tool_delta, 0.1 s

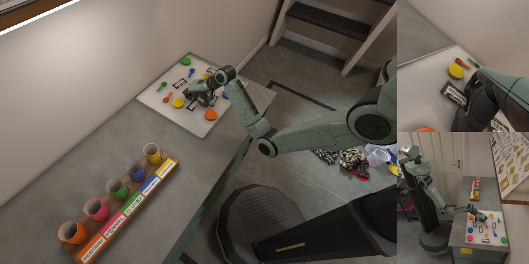R 19 820 733, -1 100 1, -87 -1 50, 29, tips 22 23 128, 22 89 130, 8 52 90, -13 48 80. Base. Camera 822, 3 83 56, 100 -4 0

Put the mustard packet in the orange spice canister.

R500499501500500500494t501505500i501495500m500501500r500501500 B500500500
